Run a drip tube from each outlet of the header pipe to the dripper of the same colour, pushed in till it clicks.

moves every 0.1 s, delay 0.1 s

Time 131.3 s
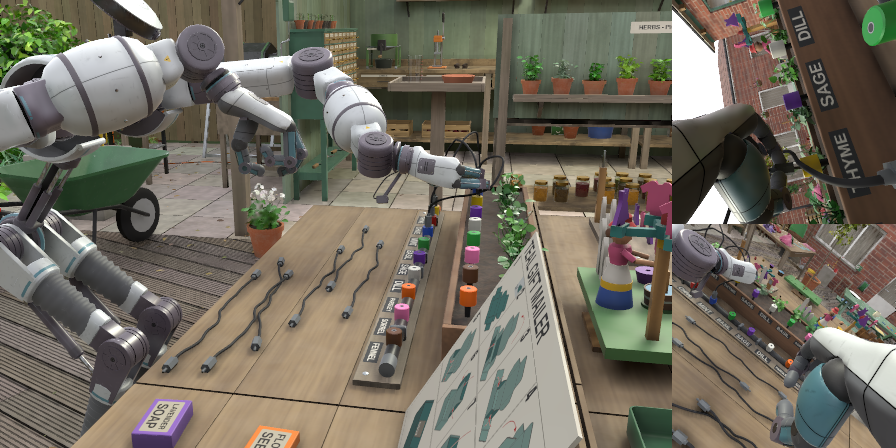C517 R472567548500600499600500497009t524537633i526580635m508554593e349544494 L584587618589527538457515589000t521455631i527428636m509444578e484532720

L506504500
hold
hold
L501505501
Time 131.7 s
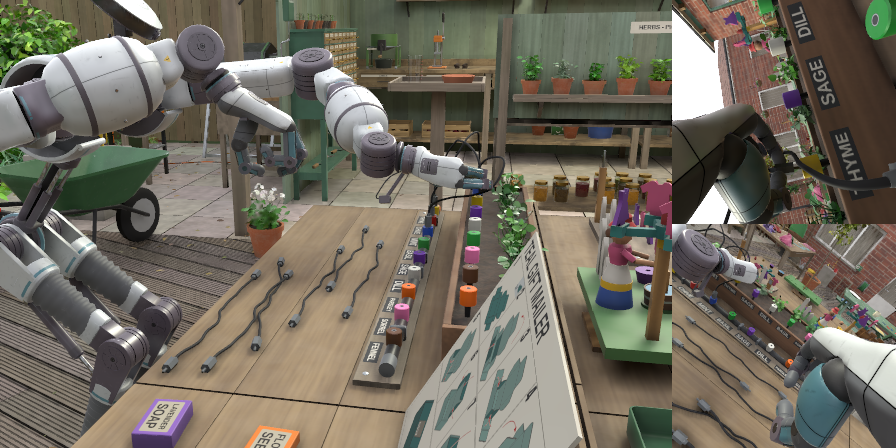C517 R472568548500600499600500497009t524537633i526580635m508554593e349544494 L585587618589527538457515589000t521455631i527428636m509444578e484533719

L499506502
L497507503
L497508503
L498509503
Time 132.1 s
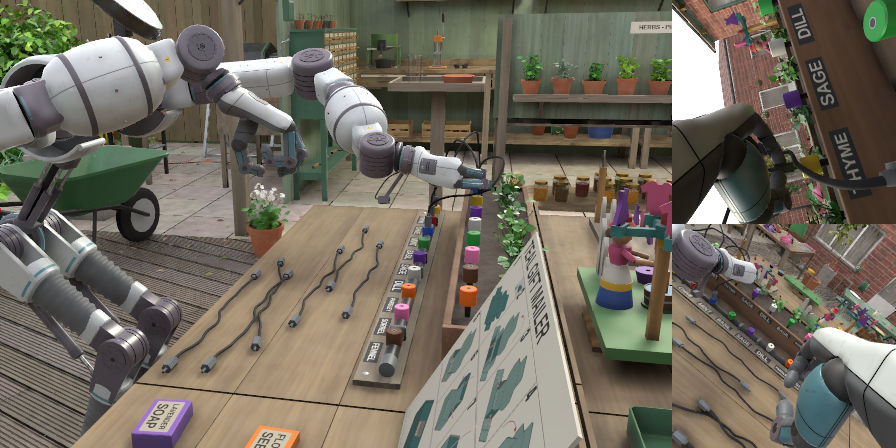C517 R472568548500600499600500497009t524537633i526580635m508554593e349544494 L585587619589527538457516589000t521454631i527428636m509444578e484533720

L499510503
L500511503
hold
hold
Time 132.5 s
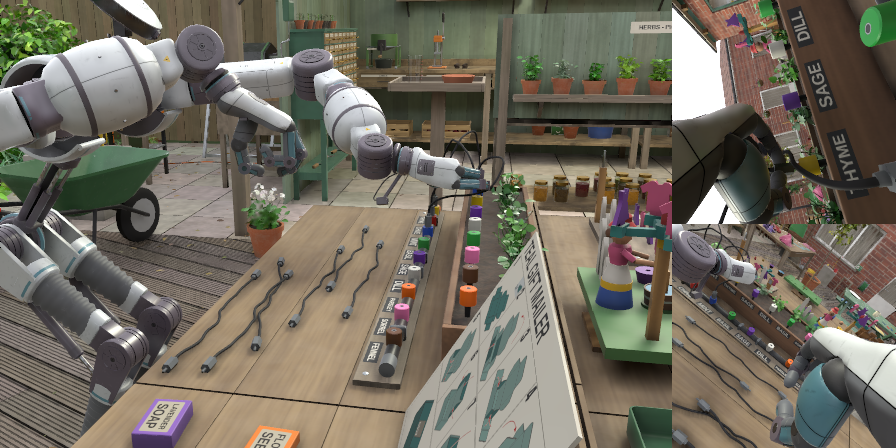C517 R472567548500600499600500497009t524537633i526580635m508554593e349544494 L584587619589526538457516589000t521454631i527428636m509444578e484534720

L502510503
hold
hold
L502507503
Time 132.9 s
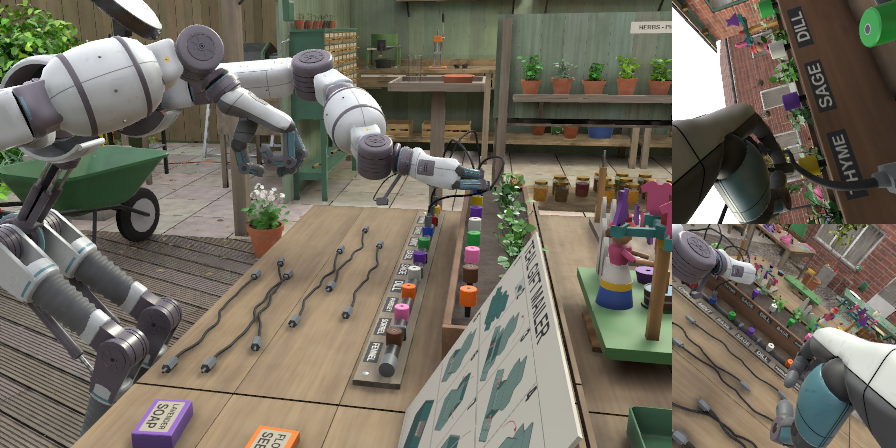C517 R472568548500600499600500497009t524537633i526580635m508554593e349544494 L584587619589526538457516589000t521454631i527428636m509444578e484534720

L502504503
L501502503e499495502
L501500503e499493501
L501497502
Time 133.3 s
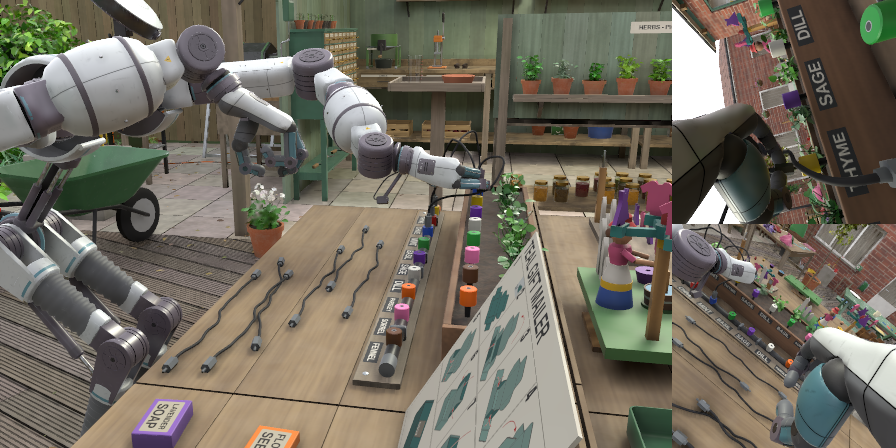C517 R473568548500600499600500497009t524537633i526580635m508554593e349544494 L584587619589527538457516589000t521454631i527428636m509444578e484532721

L501495501
hold
hold
hold
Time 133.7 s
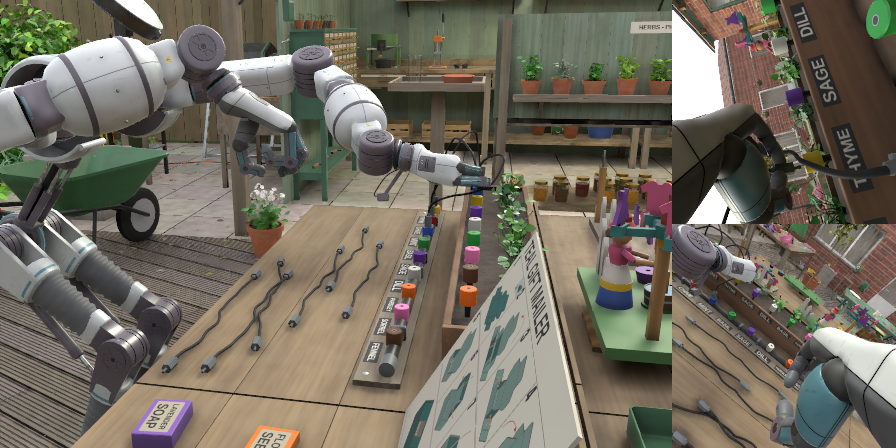C517 R473568548500600499600500497009t524537633i526580635m508554593e349544494 L584585620589527538457515589000t521455631i527428636m509444578e484531721

L500500500
hold
L502500500
L503501501
L502503501
L501504500
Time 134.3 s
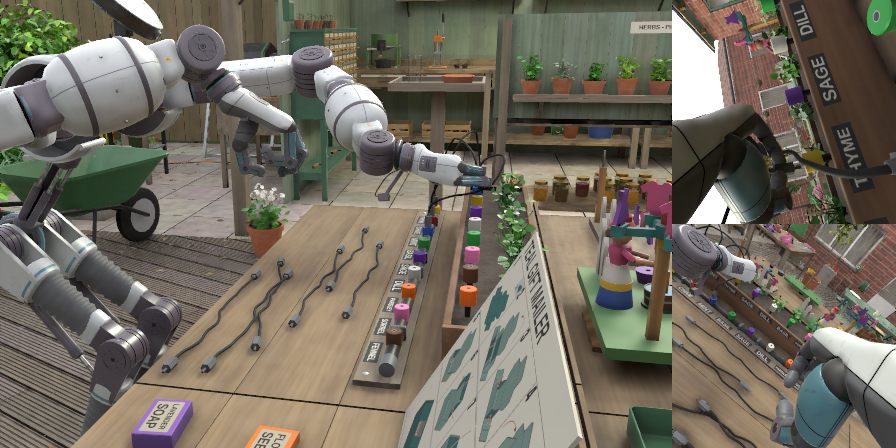C517 R473568548500600499600500497009t524537633i526580635m508554593e349544494 L585586620589527538457515589000t521455631i527428636m509444578e484532721

L500503500
L499502500
L497502500
L495502500
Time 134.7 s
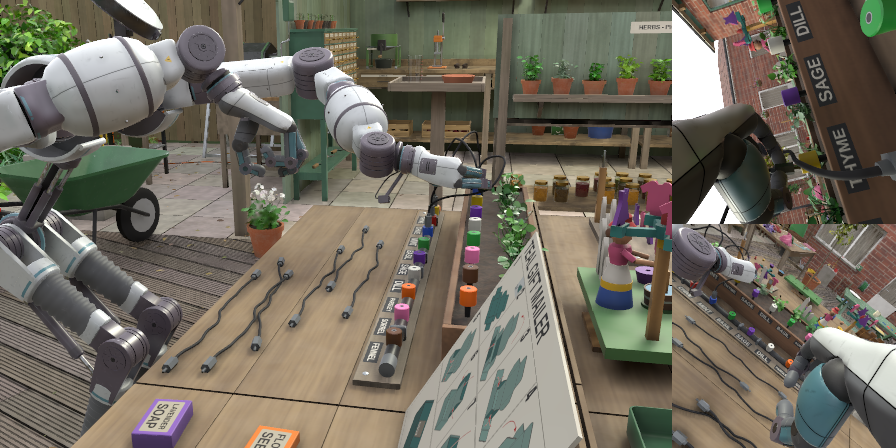C517 R473568548500600499600500497009t524537633i526580635m508554593e349544494 L585587620589527538457515589000t521455631i527428636m509444578e484532721

L494502500
L495502501
hold
L500503500
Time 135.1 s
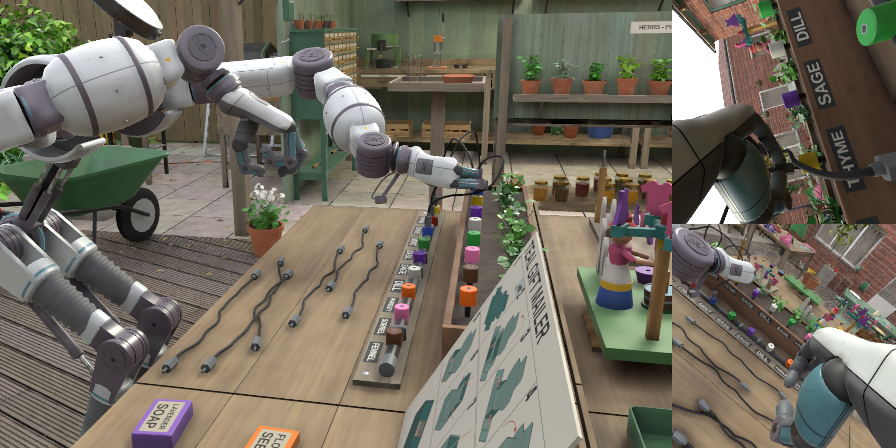C517 R472568548500600499600500497009t524537633i526580635m508554593e349544494 L583587620589526538457515589000t521454631i527428636m509444578e484532722

L503504500
L504505500
L504506500
L503507500
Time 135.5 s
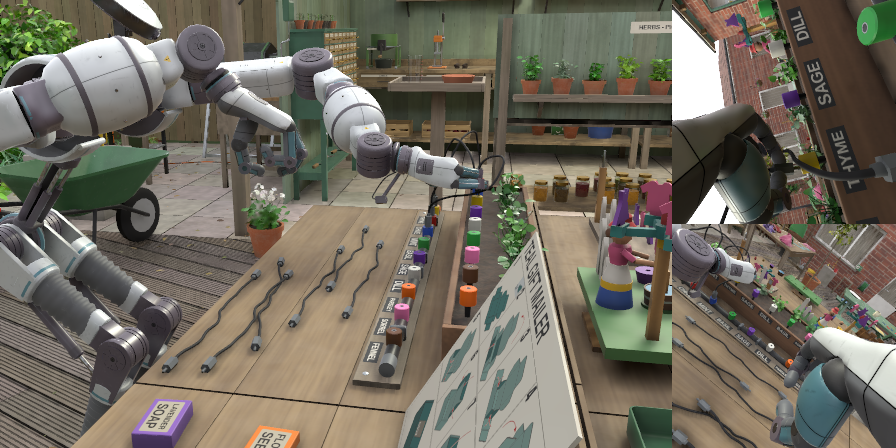C517 R472567548500600499600500497009t524537633i526580635m508554593e349544494 L583587620589527538457515589000t520454631i527428636m509444578e484533721

L503508501
L503509501
hold
hold
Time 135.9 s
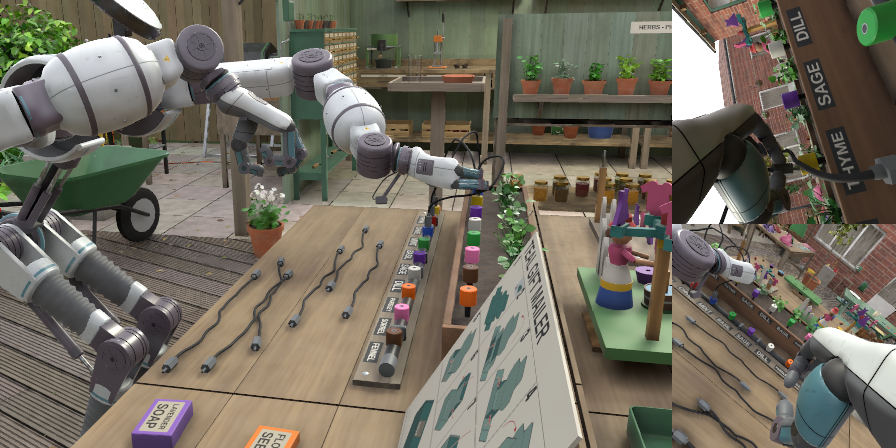C517 R472567548500600499600500497009t524537633i526580635m508554593e349544494 L583587619589527538457515589000t519454631i527428636m509444578e484533721

hold
L501505500e500499498
L500502499e499496500
L500500498e500497497
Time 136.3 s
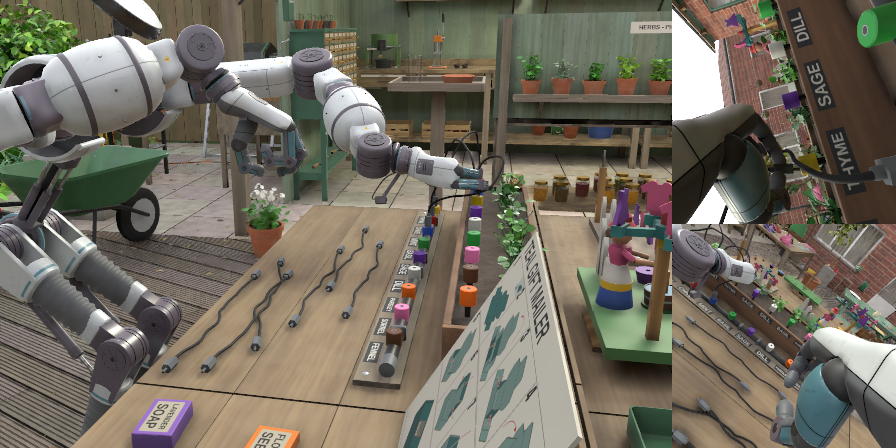C517 R472568548500600499600500497009t524537633i526580635m508554593e349544494 L583587619589527538457515589000t520454631i527428636m509444578e484532721

L500500497
hold
hold
hold
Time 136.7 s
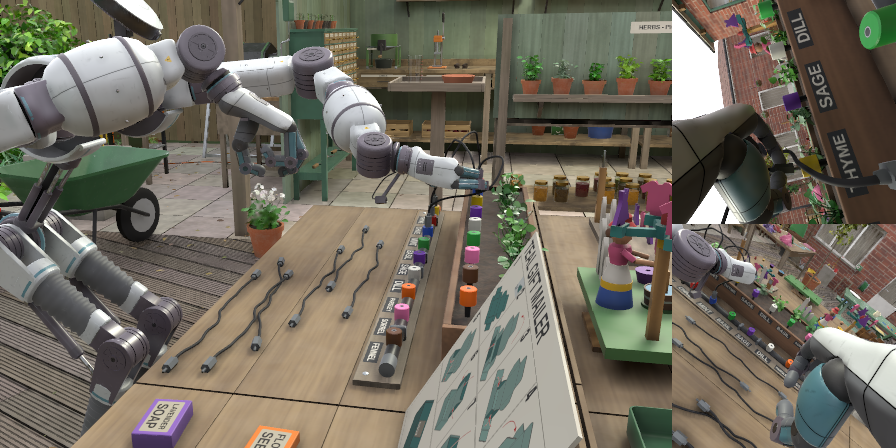C517 R473568548500600499600500497009t524537633i526580635m508554593e349544494 L583587619589527538457515589000t520454631i527428636m509444578e484532720

L501502500
L502503500
L503503499
L504503499
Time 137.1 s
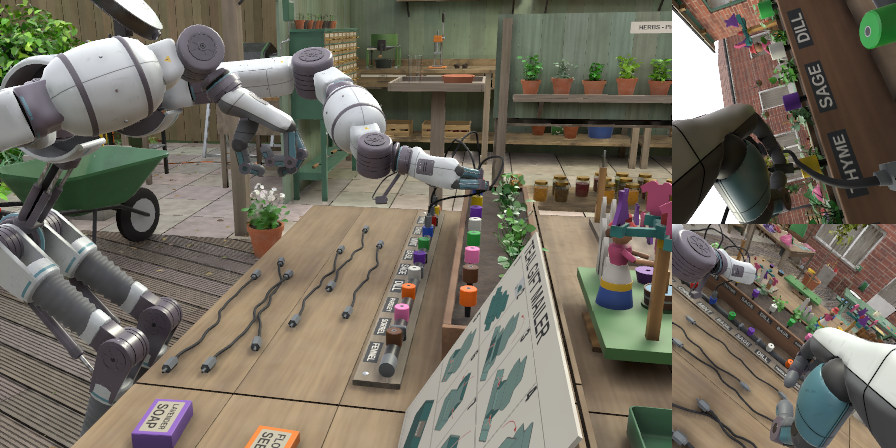C517 R472568548500600499600500497009t524537633i526580635m508554593e349544494 L583587618589527538457515589000t520454631i527428636m509444578e484532720

L505503500
L505503500
L504503500
L502504500
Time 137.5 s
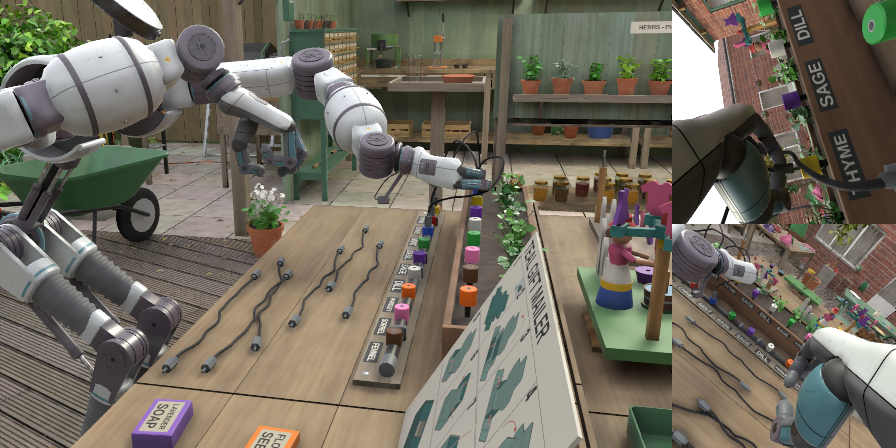C517 R472568548500600499600500497009t524537633i526580635m508554593e349544494 L585587618589527538457515589000t520454631i527428636m509444578e484533719

hold
L498505502
L497506503
L498507503
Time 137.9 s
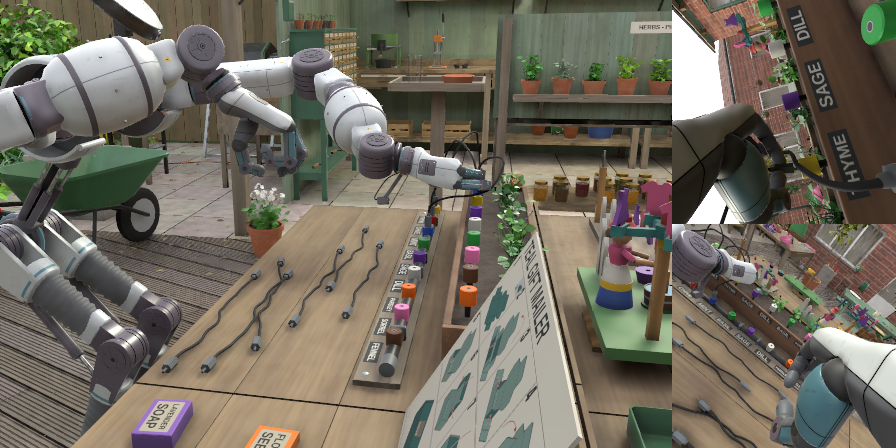C517 R472568548500600499600500497009t524537633i526580635m508554593e349544494 L584587618589526538457516589000t520454631i527428636m509444578e484533720

L499508503
L499509503
L500510502
hold
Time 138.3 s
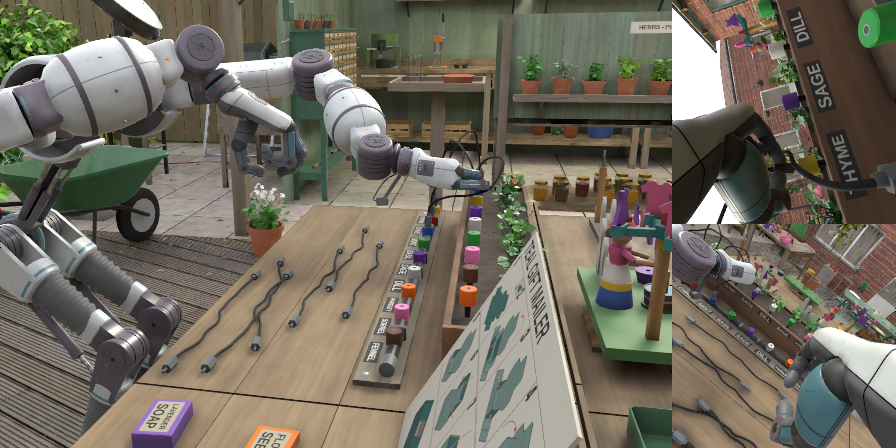C517 R472568548500600499600500497009t524537633i526580635m508554593e349544494 L584587618589526538457516589000t520454631i527428636m509444578e484534720

hold
L501507503
L501504503
L501501503e499494502
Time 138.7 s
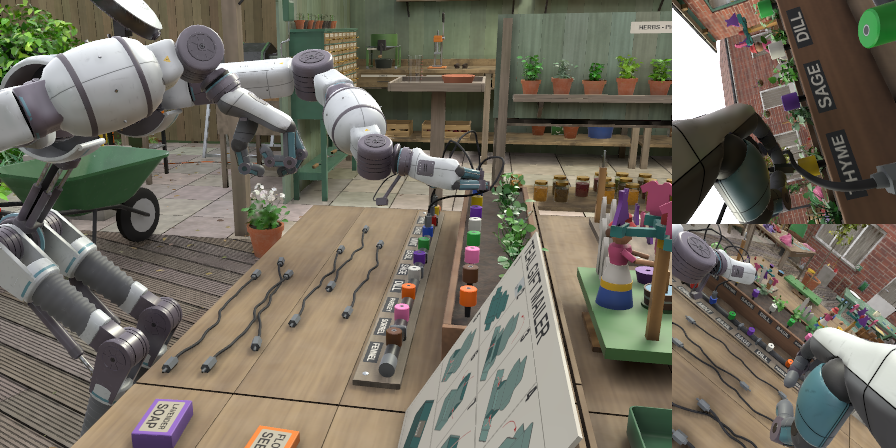C517 R472568548500600499600500497009t524537633i526580635m508554593e349544494 L584587619589526538457516589000t520454631i527428636m509444578e484534720

L500499502
L500497501
L500495500
hold
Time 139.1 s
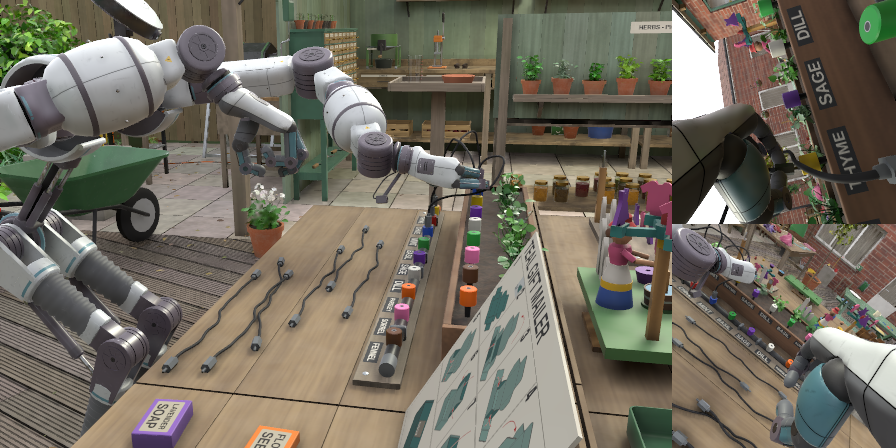C517 R473568548500600499600500497009t524537633i526580635m508554593e349544494 L584586619589527538457515589000t521455631i527428636m509444578e484532721

L500498500
hold
hold
L502500501496500498500
L504500502493500497500
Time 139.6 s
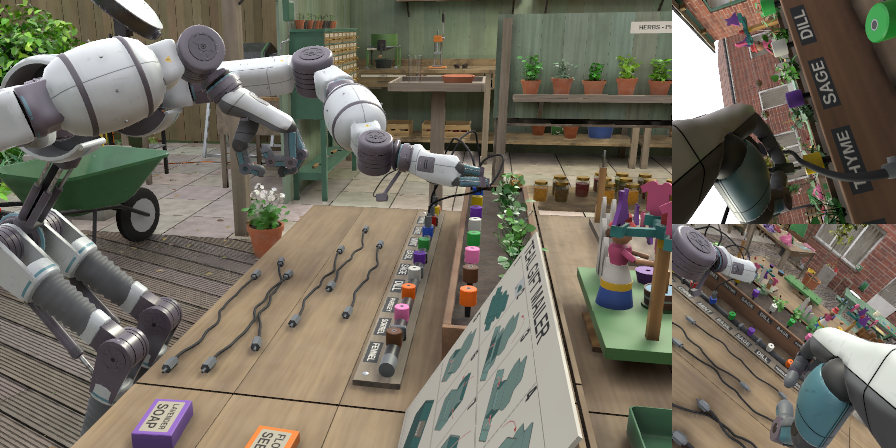C517 R473568548500600499600500497009t524537633i526580635m508554593e349544494 L584585619589527538457515589000t521455631i527428636m509444578e484531721

L504502502495499498500
L502503501
L499504499500500499500
L498503499
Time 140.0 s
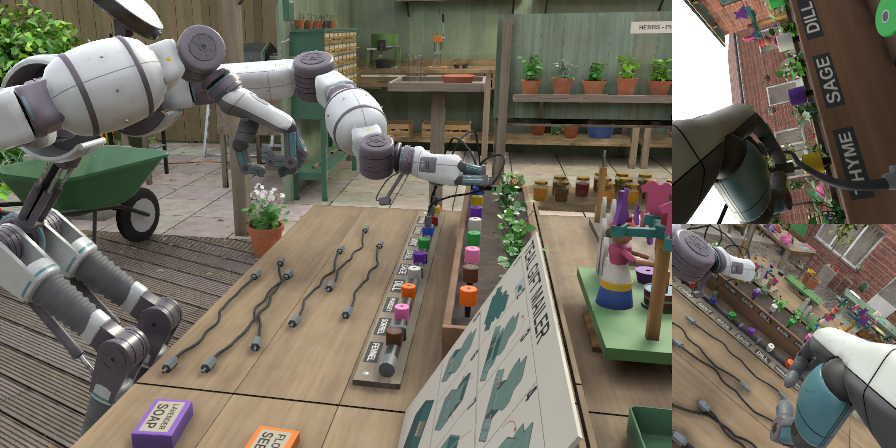C517 R473568548500600499600500497009t524537633i526580635m508554593e349544494 L585586620589527537457522587000t521455631i527428636m509444578e484535722

L497502500
L495501501
L495501501
L496501501
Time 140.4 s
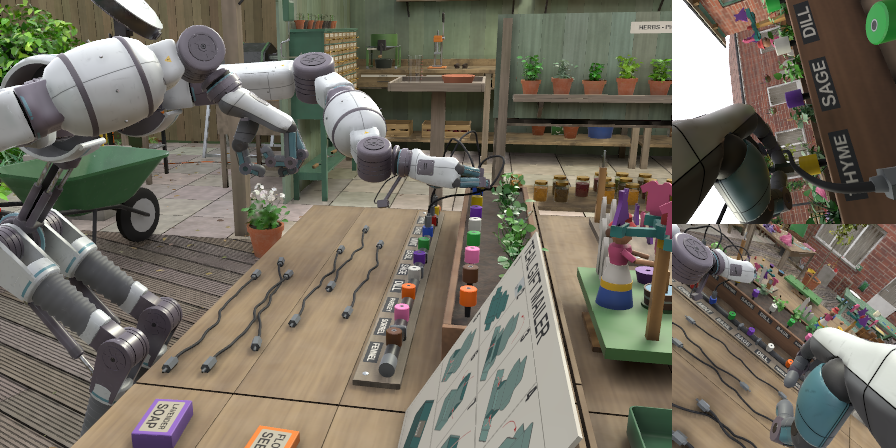C517 R473568548500600499600500497009t524537633i526580635m508554593e349544494 L583587620589526537457522588000t521455631i527428636m509444578e484536722

L498501500
L500502499
L502503499e500499497
L504504500e500499497
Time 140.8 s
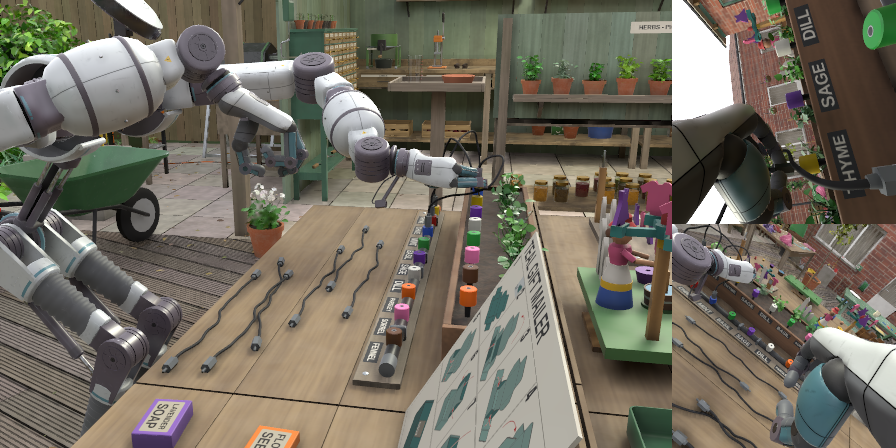C517 R473568548500600499600500497009t524537633i526580635m508554593e349544494 L583587620589526537457523587000t521454631i527428636m509444578e484536723

hold
L503506501
L502507501
L502508501
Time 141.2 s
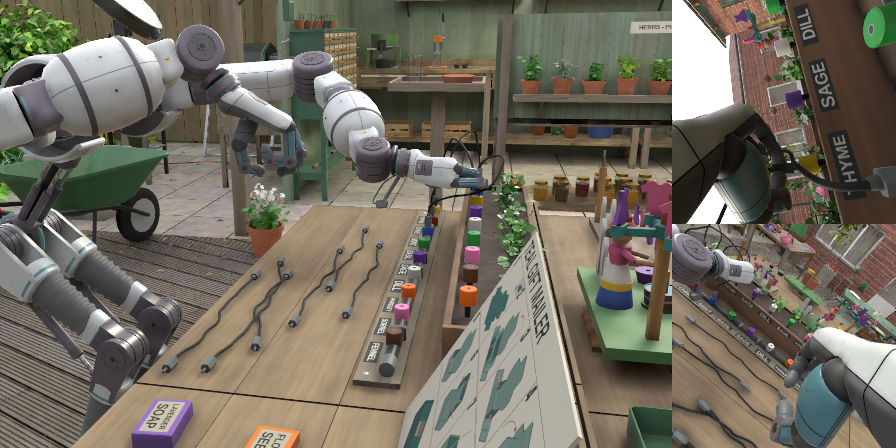C517 R472568548500600499600500497009t524537633i526580635m508554593e349544494 L583587620589526537457523588000t520454631i527428636m509444578e484535722

L503508501
hold
hold
L502504501
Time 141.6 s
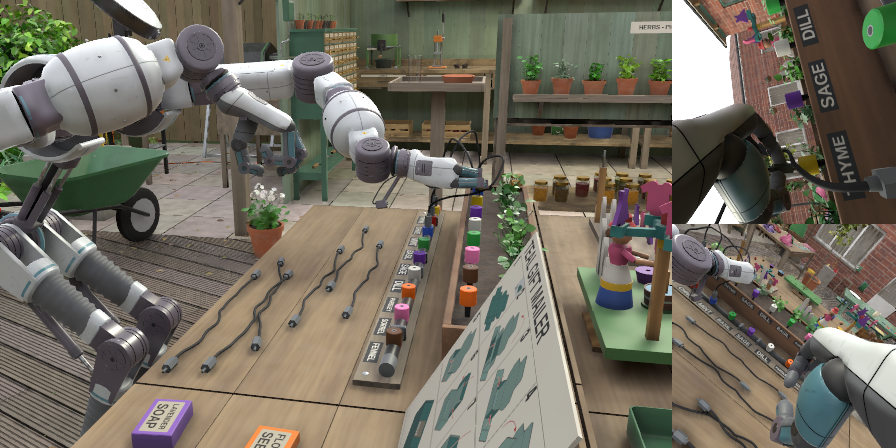C517 R472567548500600499600500497009t524537633i526580635m508554593e349544494 L583587620589526537457523588000t520454631i527428636m509444578e484536722

L501501500
L501500499500500500500
R501500500 L501500498
hold
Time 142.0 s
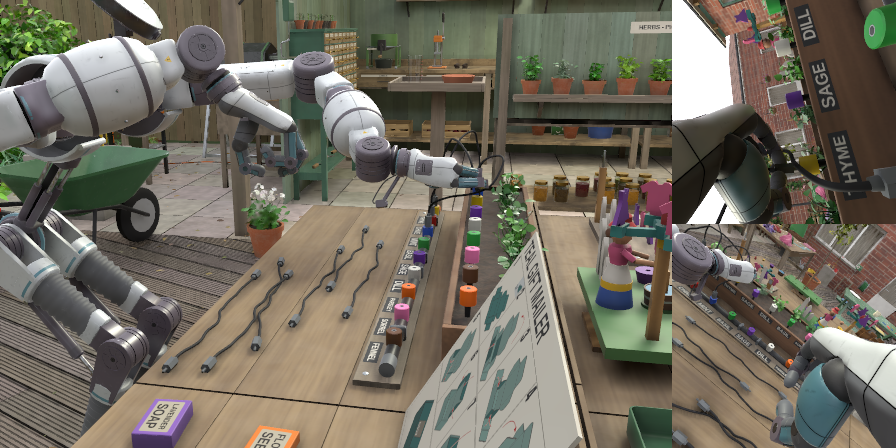C517 R473568548500600499600500497009t524537633i526580635m508554593e349544494 L583587619589526537457523588000t521454631i527428636m509444578e484535722

hold
hold
L501502500
L503502500
L505502500
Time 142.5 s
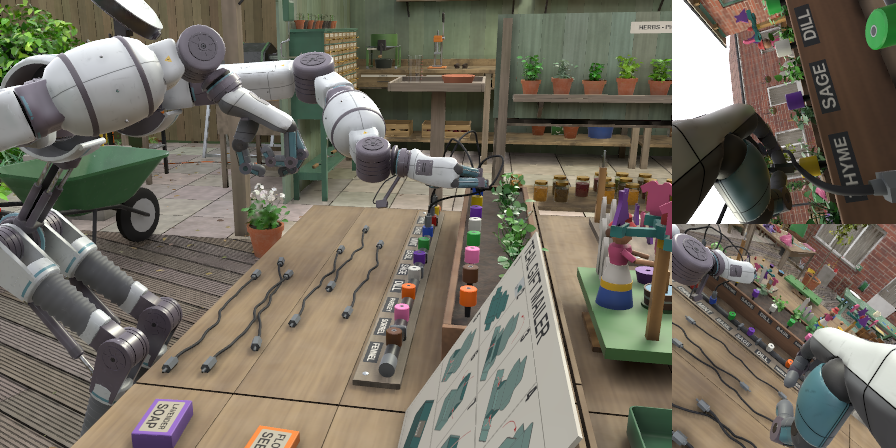C517 R473568548500600499600500497009t524537633i526580635m508554593e349544494 L583587619589526537457523588000t521454631i527428636m509444578e484535722

L507503500
L506503500
L505503500
hold
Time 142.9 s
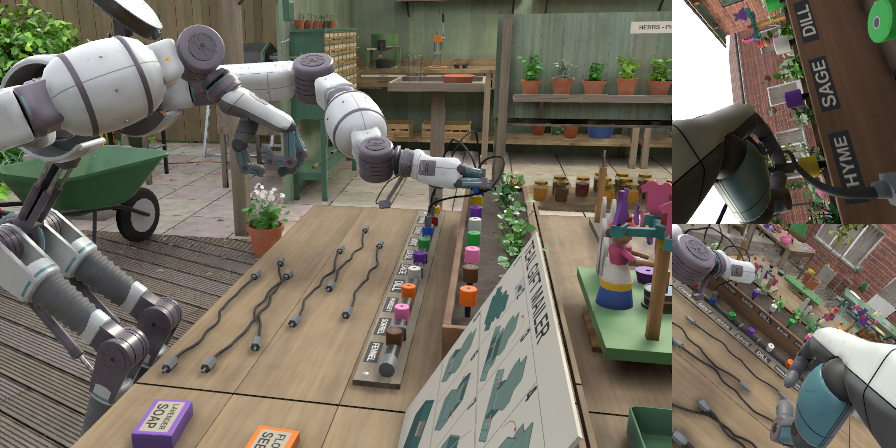C517 R472568548500600499600500497009t524537633i526580635m508554593e349544494 L585587619589526537457523588000t521455631i527428636m509444578e484536721

hold
L499500500
L497501501e500497500
L495503501
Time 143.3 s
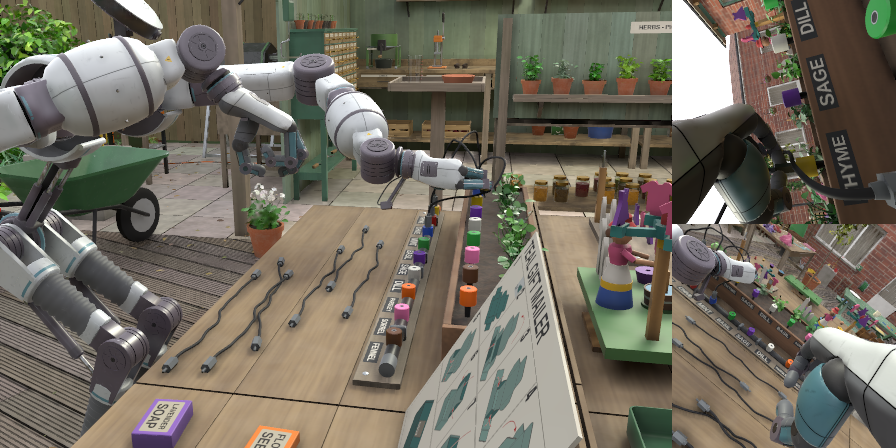C517 R473568548500600499600500497009t524537633i526580635m508554593e349544494 L586588619589526537457523588000t521455631i527428636m509444578e484536721

L496503501
L497504501
L497504501
L497505500
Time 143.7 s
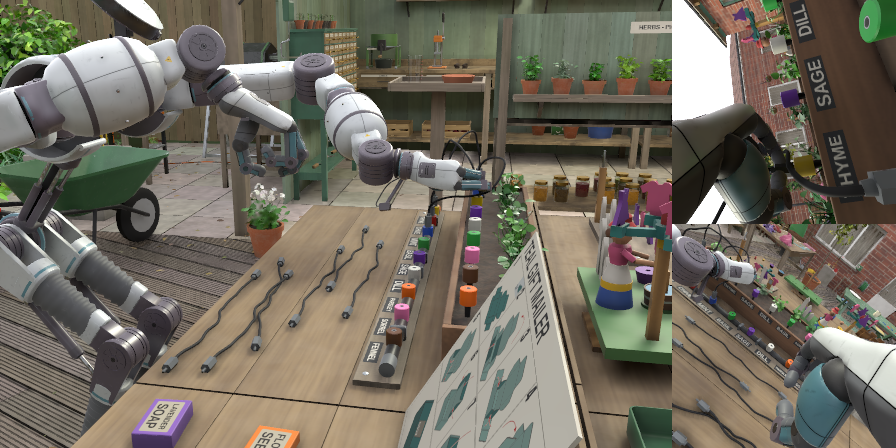C517 R473568548500600499600500497009t524537633i526580635m508554593e350544494 L585589620589526537457523587000t521454631i527428636m509444578e484536721

hold
hold
L497500499
L497496499
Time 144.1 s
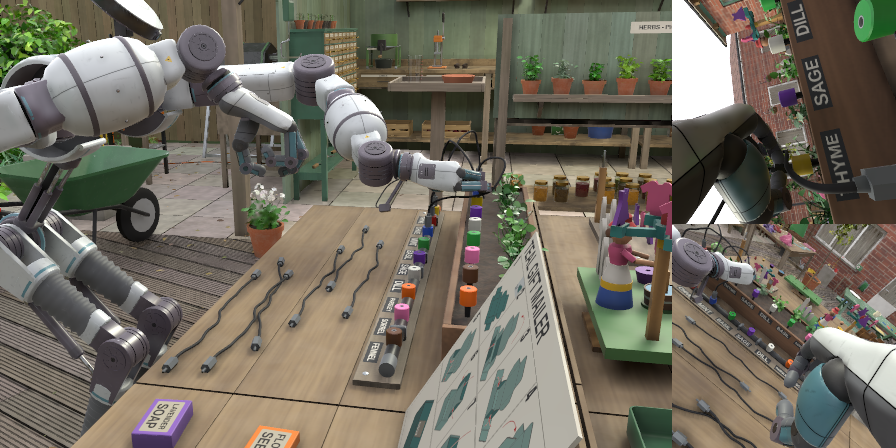C517 R473568548500600499600500497009t524537633i526580635m508554593e350544494 L585589620589525537457523587000t521454631i527428636m509444578e484537721

L497494498
L498492498
L498492499
L499493500
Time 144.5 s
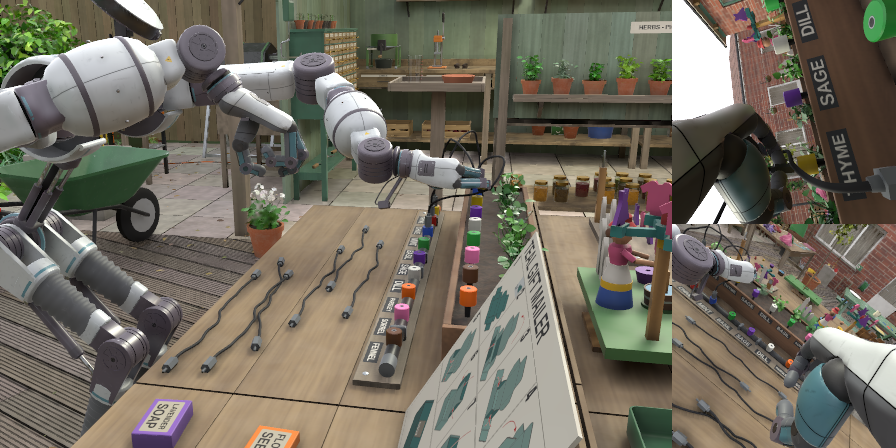C517 R473568548500600499600500497009t524537633i526580635m508554593e349544494 L584586619589526537457523588000t521455631i527428636m509444578e484535722

hold
hold
hold
hold
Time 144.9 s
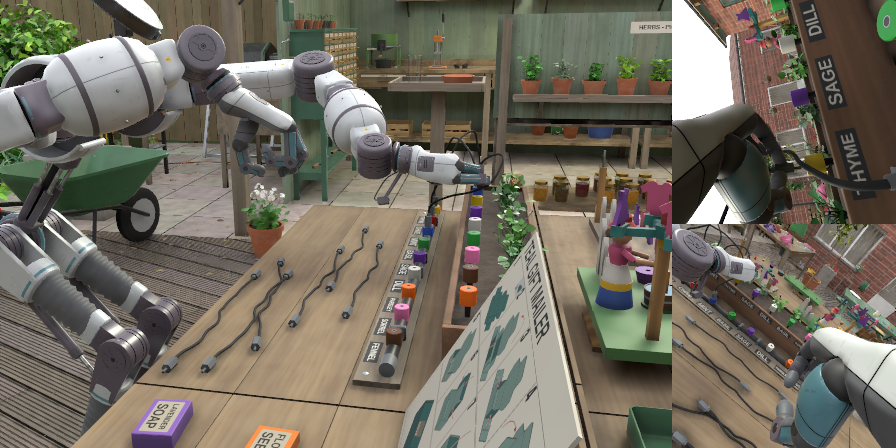C517 R473568548500600499600500497009t524537633i526580635m508554593e350544494 L584585620589526537457523588000t521455631i527428636m509444578e484535722

hold
L500500500500500501500
L500500500499500505500e499492501
L500499501497500509500
L500498501497500512500
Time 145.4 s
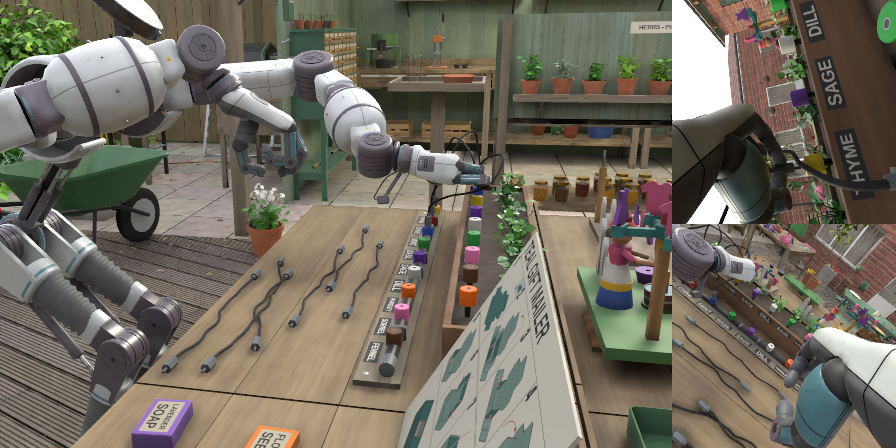C517 R473568548500600499600500497009t524537633i526580635m508554593e350544494 L584585620589529537457522587000t521455631i527428636m509444578e484534722

L500500501497500514500
L500500501497500513500
L500500500497500510500
L500500500498500507500
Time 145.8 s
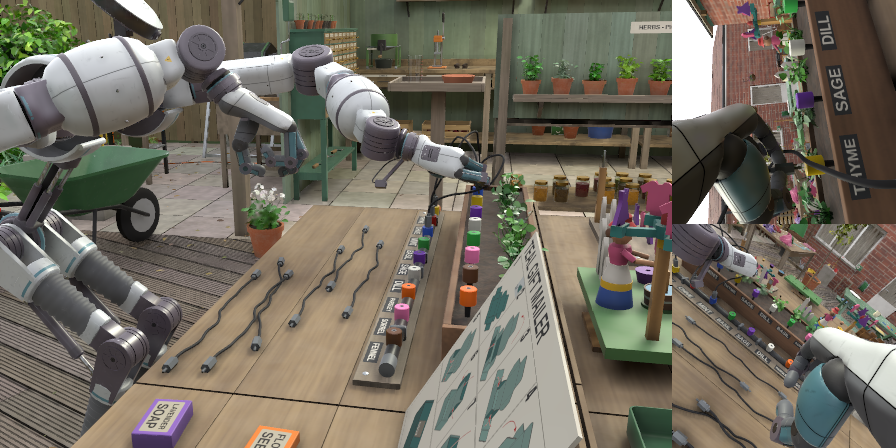C517 R473568548500600499600500497009t524537633i526580635m508554593e349544494 L584586620581547534453518586000t521455631i527428636m509444578e483529725

L500500501499500505500
L500500501499500503500
hold
L500500500
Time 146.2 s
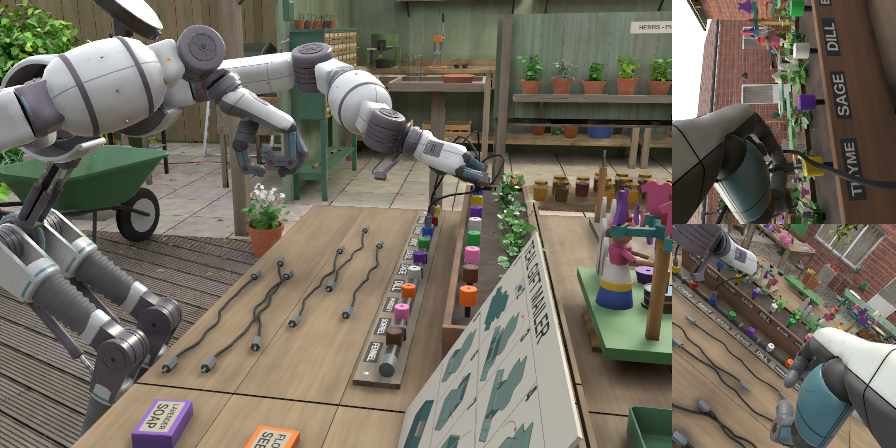C517 R473568548500600499600500497009t524537633i526580635m508554593e349544494 L584586620578553533452517586000t521455631i527428636m509444578e483529725

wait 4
L500502500
L501504500e500498497
L501504500e500499498
L500503500
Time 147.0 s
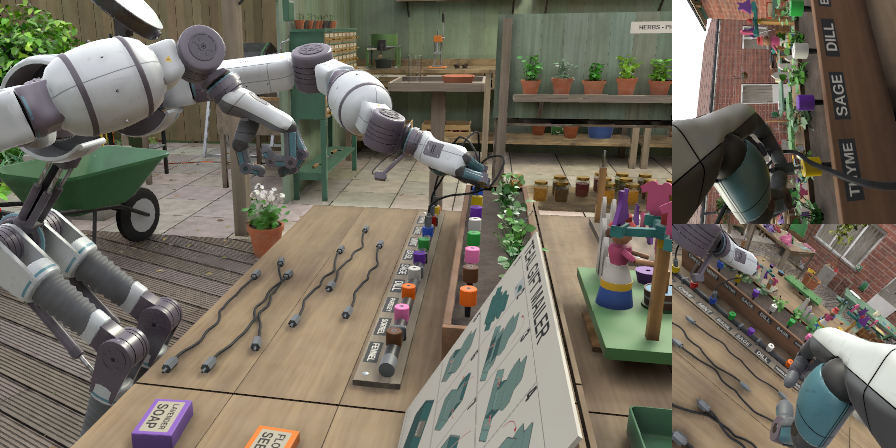C517 R473568548500600499600500497009t524537633i526580635m508554593e349544494 L584587620578553533452517586000t521455631i527428636m509444578e483528724

L499504500
L500504500
L501505500
L501506500
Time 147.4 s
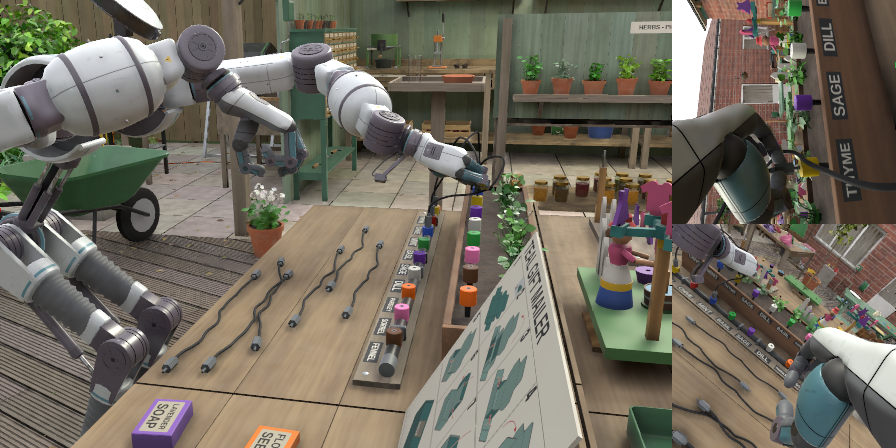C517 R473568548500600499600500497009t524537633i526580635m508554593e350544494 L584588620578553533452517586000t521454631i527428636m509444578e483529724

L500507500
L500508500
hold
hold
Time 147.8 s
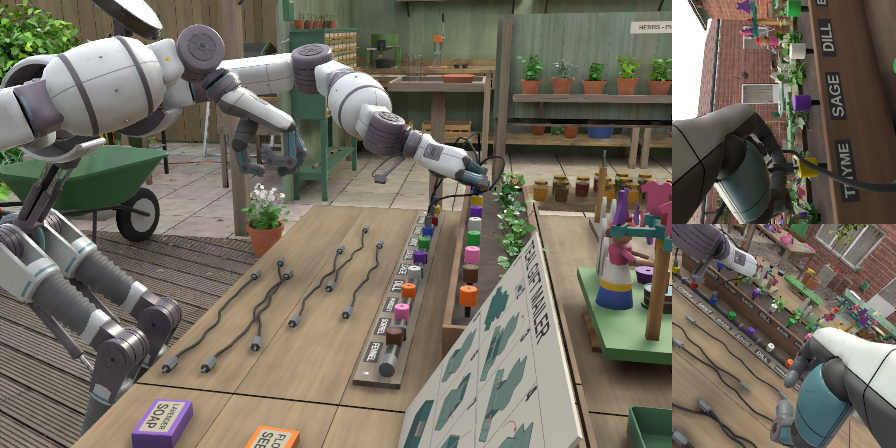C517 R472568548500600499600500497009t524537633i526580635m508554593e350544494 L584588620578553533452517586000t520454631i527428636m509444578e483530724

hold
L501508500
L501509500
hold
hold
